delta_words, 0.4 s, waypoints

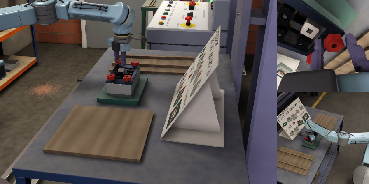R -61 516 1373, 0 100 1, -61 0 79, 37. Base. Camera 615, 0 43 90, 100 0 0

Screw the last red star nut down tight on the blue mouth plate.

R right 7 away 14 ccw 53 B500500500
